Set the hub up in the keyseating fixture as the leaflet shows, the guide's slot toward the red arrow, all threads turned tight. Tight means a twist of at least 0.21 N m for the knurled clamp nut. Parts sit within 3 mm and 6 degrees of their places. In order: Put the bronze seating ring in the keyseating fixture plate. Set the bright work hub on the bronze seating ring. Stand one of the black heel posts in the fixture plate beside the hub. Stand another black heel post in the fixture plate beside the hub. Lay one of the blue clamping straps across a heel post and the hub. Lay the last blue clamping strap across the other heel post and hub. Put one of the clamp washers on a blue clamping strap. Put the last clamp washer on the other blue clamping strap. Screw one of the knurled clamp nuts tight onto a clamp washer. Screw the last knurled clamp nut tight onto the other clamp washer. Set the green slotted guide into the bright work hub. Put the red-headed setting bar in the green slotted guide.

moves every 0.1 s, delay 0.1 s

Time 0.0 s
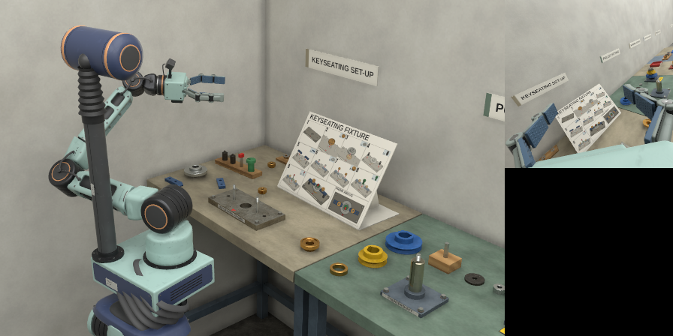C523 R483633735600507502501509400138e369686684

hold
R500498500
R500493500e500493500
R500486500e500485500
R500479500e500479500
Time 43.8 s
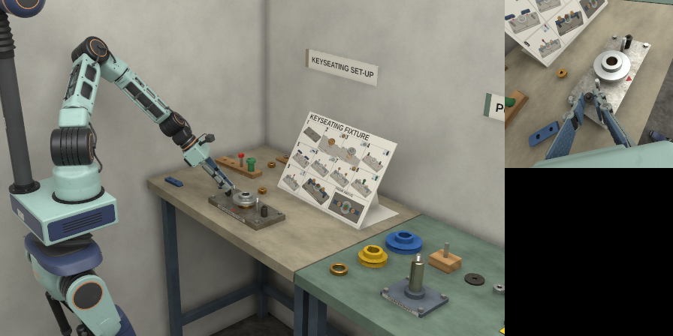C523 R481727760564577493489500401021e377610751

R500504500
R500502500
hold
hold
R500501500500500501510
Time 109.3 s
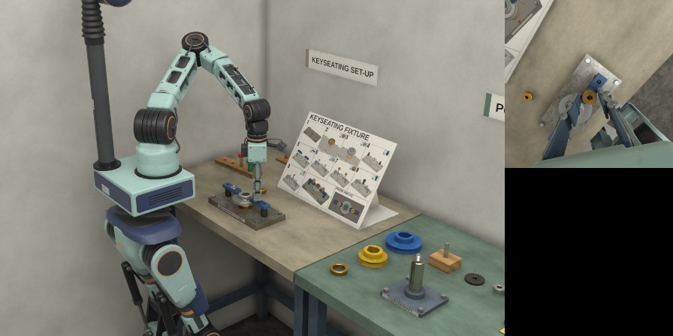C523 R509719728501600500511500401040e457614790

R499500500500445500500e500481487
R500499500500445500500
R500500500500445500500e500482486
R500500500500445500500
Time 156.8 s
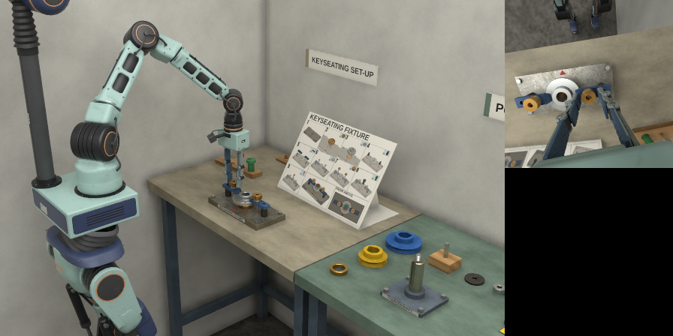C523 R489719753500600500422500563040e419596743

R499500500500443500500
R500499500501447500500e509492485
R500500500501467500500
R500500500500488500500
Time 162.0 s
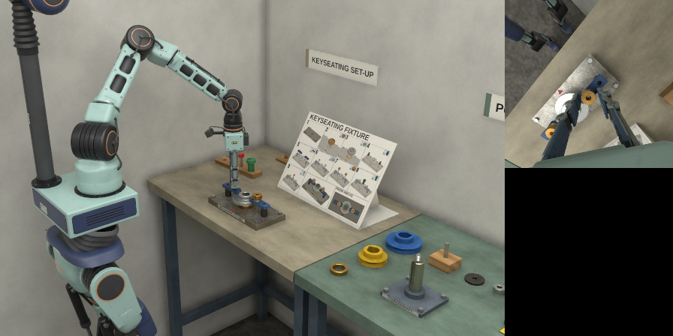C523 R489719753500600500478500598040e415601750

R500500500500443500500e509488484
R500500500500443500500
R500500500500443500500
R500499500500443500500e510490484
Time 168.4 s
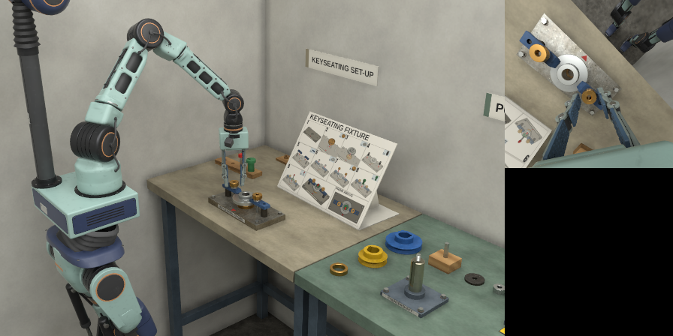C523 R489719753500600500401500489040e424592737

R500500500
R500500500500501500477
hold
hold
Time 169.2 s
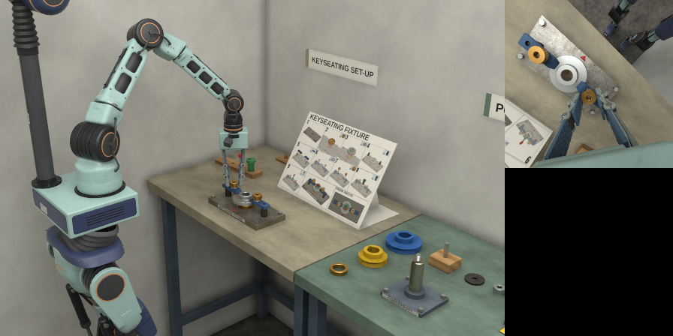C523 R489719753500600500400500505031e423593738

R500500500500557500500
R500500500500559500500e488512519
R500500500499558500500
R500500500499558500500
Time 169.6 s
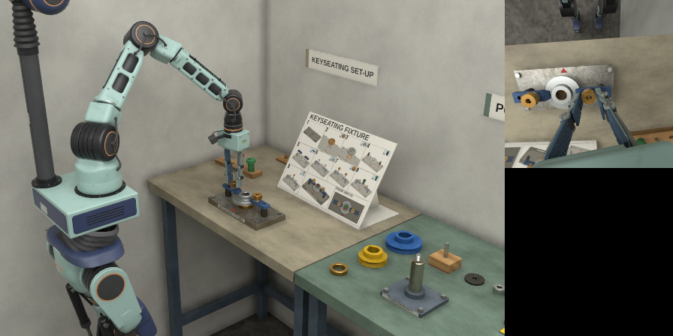C523 R489719753500600500439500580031e418598746

R500500500500559500500e489515517
R500500500500559500500
R500500501499558500500
R500500501499558500500e489517517
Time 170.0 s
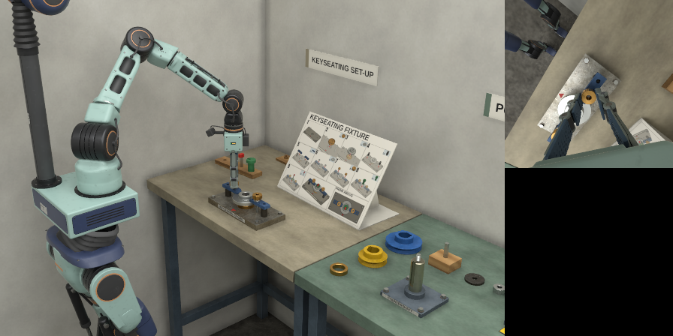C523 R489719753500600500523500597031e414604753

R500500501500559500500
R500500501499559500500
R500500501499558500500e490519515
R500500501500558500500
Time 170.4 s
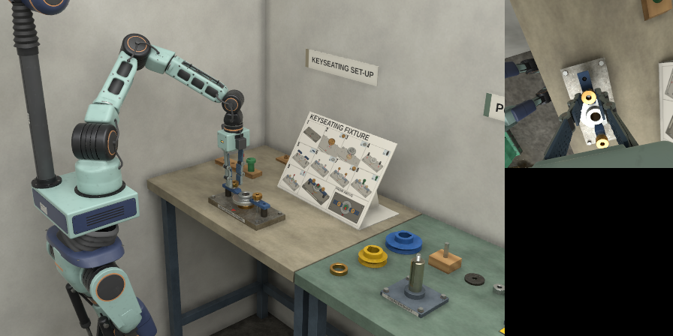C523 R489719753500600500590500543031e410611759

R500500501500558500500
R500500501500558500500e493518511
R500500502499559500500
R501500502499557500500
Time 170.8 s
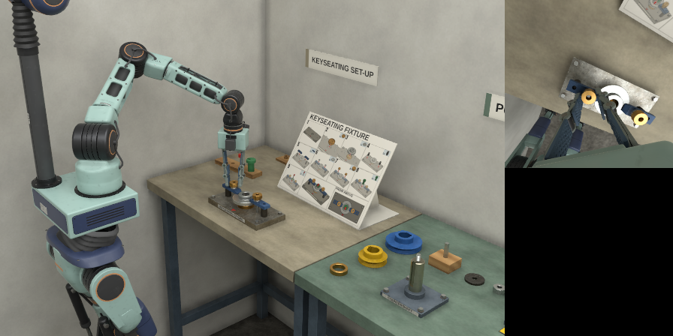C523 R489719753500600500591500457031e407619764

R501500501500548500500e496514507
R501500501500538499500
R501500501500527499500
R500500501500516500500
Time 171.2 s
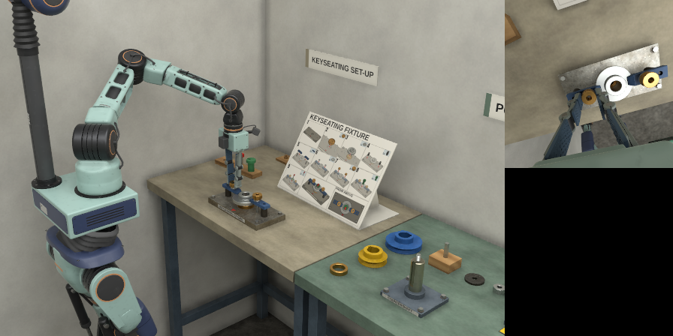C523 R489719753500600500552500415031e406624766

R499500500500507500500
R499500500
R499500500500501500500
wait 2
R499500500500503500500
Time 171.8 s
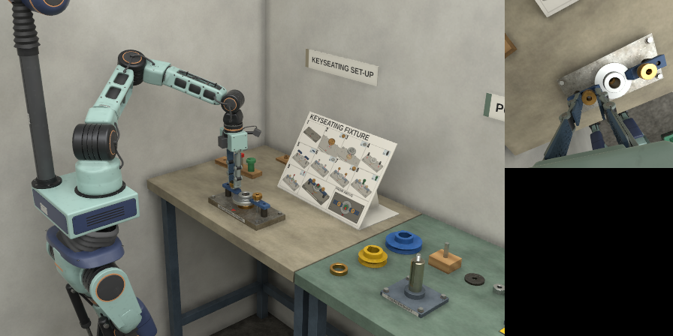C523 R489719753500600500546500411030e406624766

R499500500500506500500
R499500500500507500500
R499500500500507500500
R499500500500507501500
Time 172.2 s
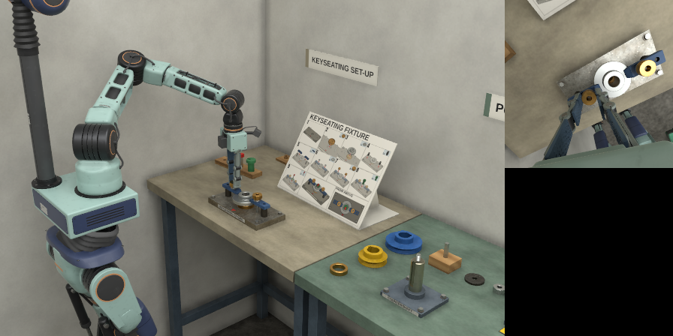C523 R489719753501600500539500408030e405624767

R499500500500507501500e500504502
R500500500500499500500
hold
hold
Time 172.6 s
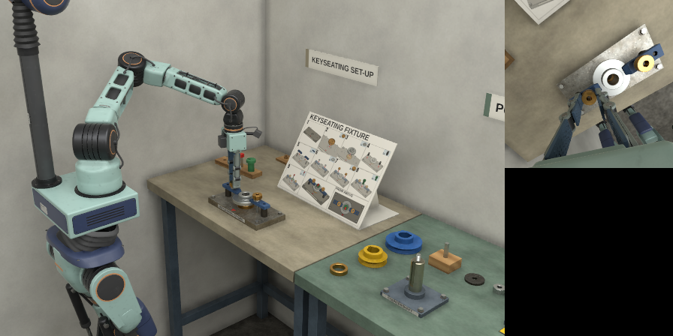C523 R489719753500600500536500407030e405625767

hold
hold
R500500500500499500510
R500500500500499500509
hold
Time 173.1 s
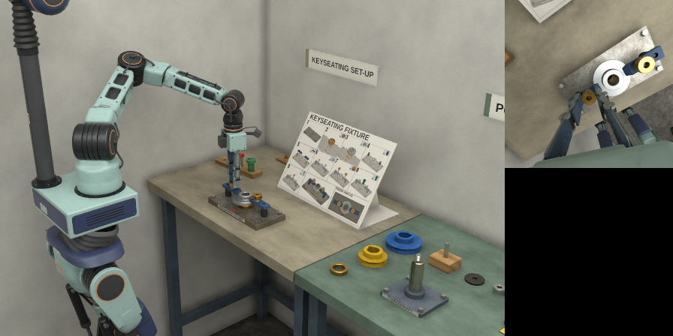C523 R489719753500600500536500407032e405625767

hold
hold
R500499500
hold
R500500500
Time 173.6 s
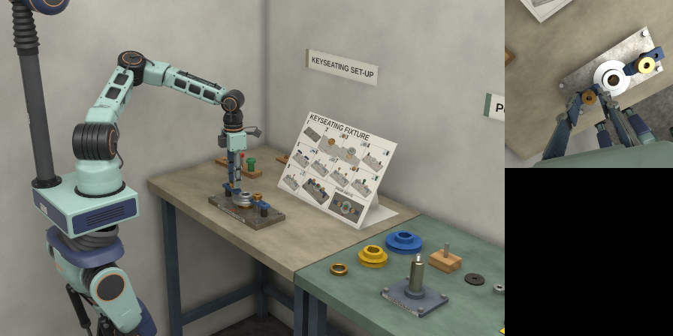C523 R489719753500600500537500407040e405625767

hold
R500499500
R501492504500499500500
R502484510500497499506
R506482523501489498500
R509484538502479498513
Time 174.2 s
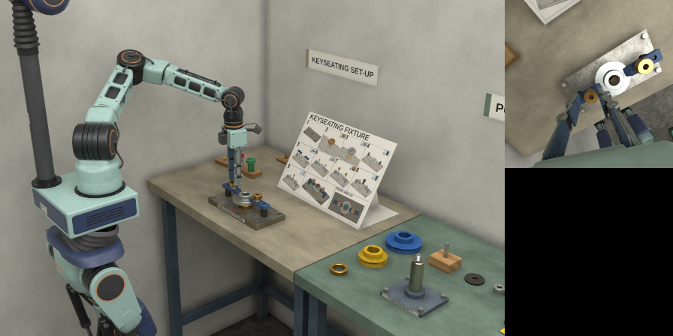C523 R490715756501600500540499409042e404622766

R511490548502468497500
R513494553504461496507e505498498
R513497554505457496500e511499497
R513499553506455497507e518501496
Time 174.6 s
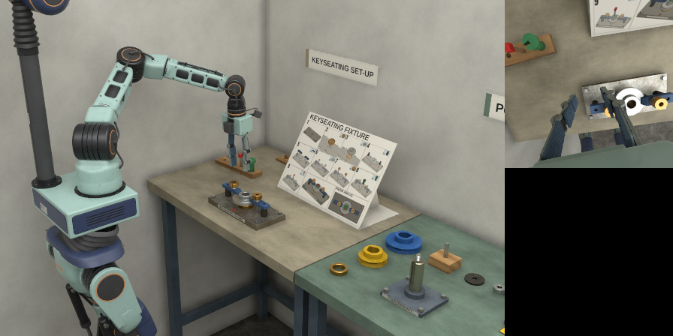C523 R495711777504600505580500440059e407622765

R513500552507456498500e524504496
R512502551507459498503
R511504547506464499500
R510506541505471500500
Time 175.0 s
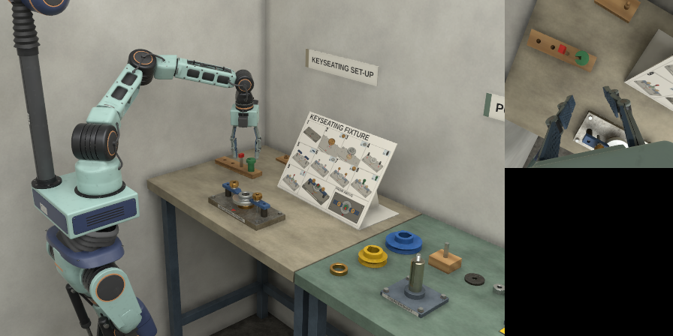C523 R500711800500599515600500499068e419625763

R509509534504478500500
R506510527504485501500
R504511519503491501500
R502510510
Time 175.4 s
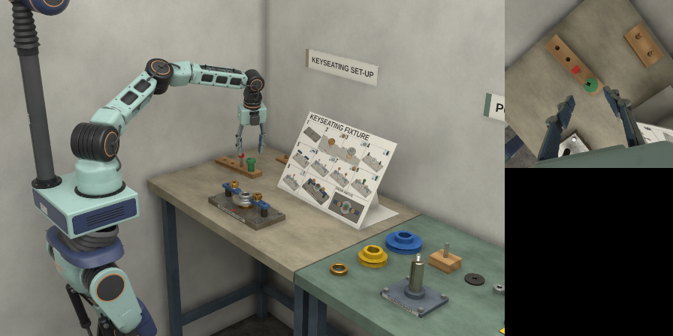C523 R503715814494598519596500529068e430633761

R501506505501499500500
hold
hold
hold
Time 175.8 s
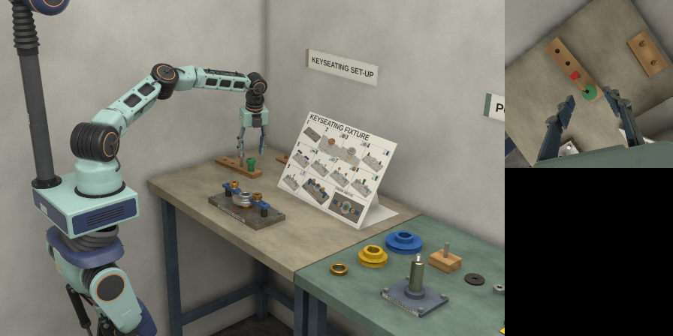C523 R504717815493598519595500531068e431634761

R500506501500500499490
R500511501500500499482
R500513501
R501511501500500500489
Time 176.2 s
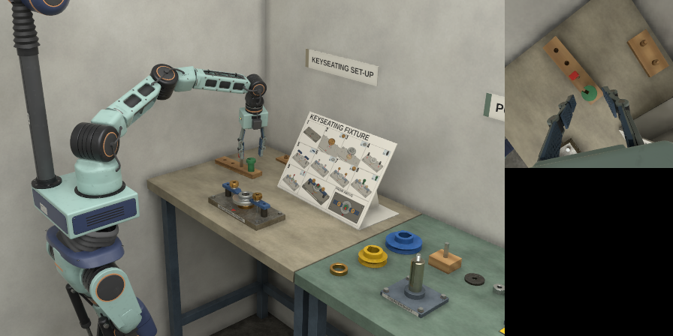C523 R503720816494598520595499531052e431636762

R501509501
R500507501
hold
hold
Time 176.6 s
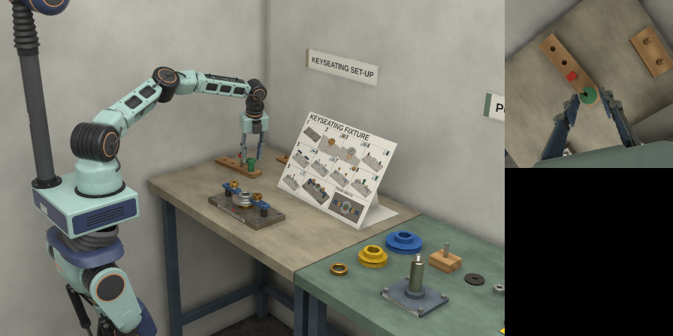C523 R504723816494598519595500531047e431638762

R500500501
R500500501501500500480e498503502
R500500500e498503502
Re499501501
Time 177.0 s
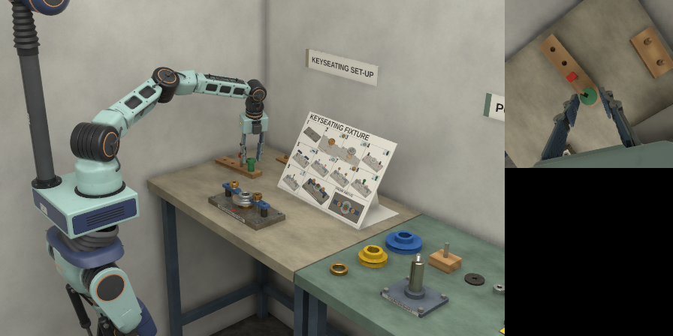C523 R504723817494598520595499531046e431638762

hold
hold
hold
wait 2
R500490498
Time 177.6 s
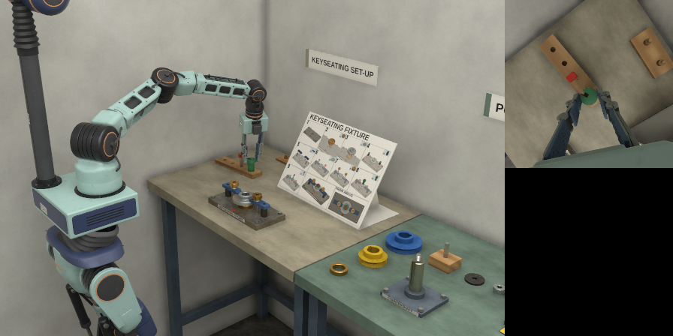C523 R503723817494598521595499531037e431638763

R500479494
R499467485500495500500
R498462473500489500500
R498463460499482500500
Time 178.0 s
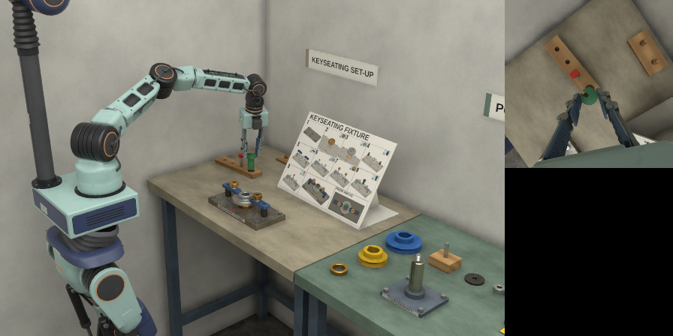C523 R503716813494598520594499534037e429633762

R497469451499477500500
R496479445500474501500e499475488
R496486441500471501500
R496491440499470501500
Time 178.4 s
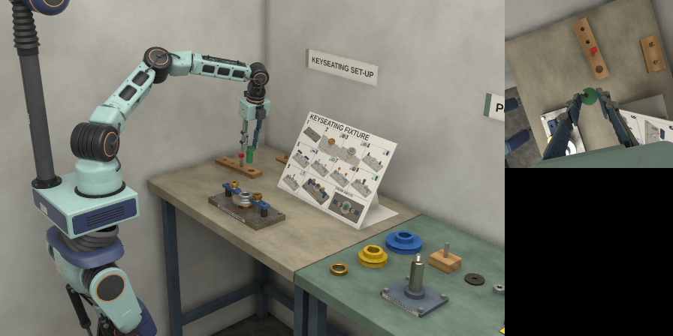C523 R502703793488598518579499562037e427619757

R497494440499470501500
R497498439499471500500
R497499441499473500500e503487489
R497501446499477500500e504490491
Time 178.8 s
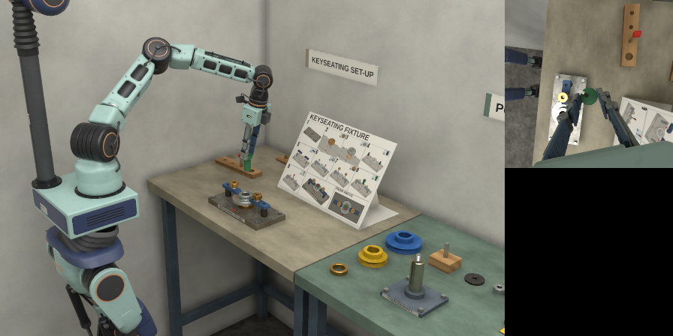C523 R500700764481598510540499591037e429609749

R498504453499481501500e505492491
R498508461499486501500e505495493
R498510469499490500500
R499510479500494500500
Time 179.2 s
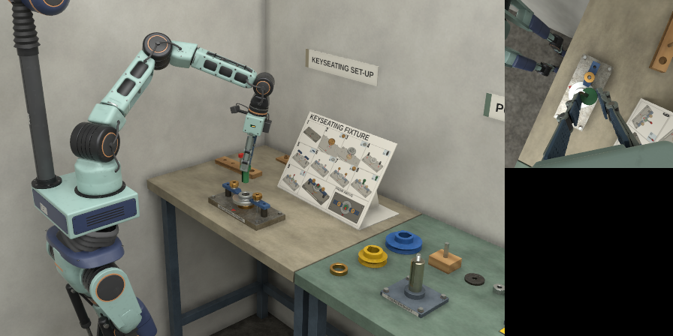C523 R499702746479598504518499598037e431606746

R500509488
R500505494
R500501498499500500500
hold
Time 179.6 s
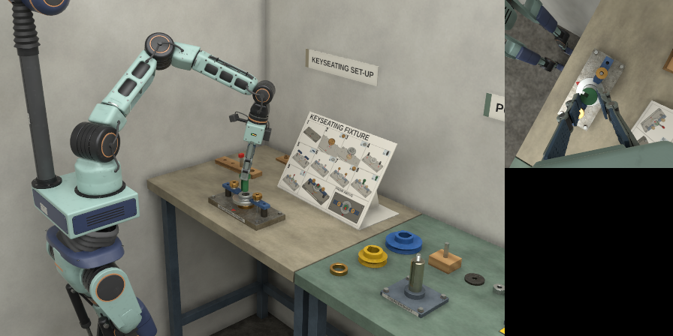C523 R499706740479598503512499599037e432606745

hold
R500500500
R501502501501500499500
R501504501
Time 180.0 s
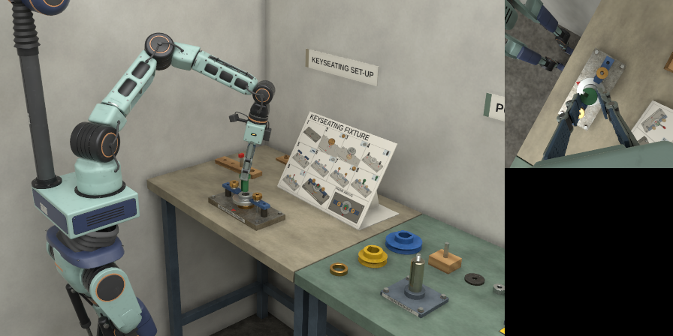C523 R499706740479598503512500599037e432606746

R501504500
R501504500500500499500
R500504501
R499505501
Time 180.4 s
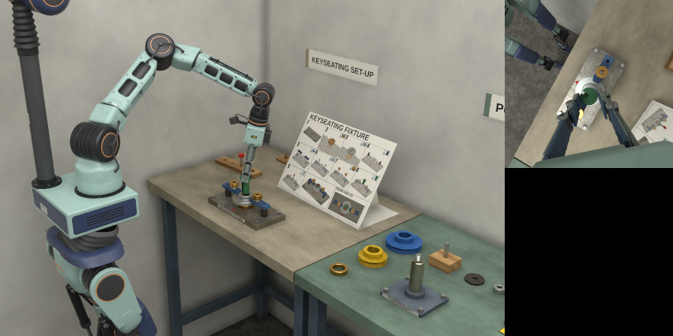C523 R500708740480598503512499599037e432607746

R500505500
R500505500
R500505500
R500504500
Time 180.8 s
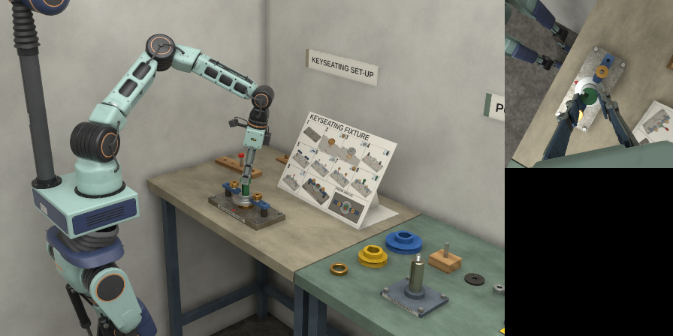C523 R500711740480598503512499599037e433608746

R500504500
R500505500
R500505500
R500504500
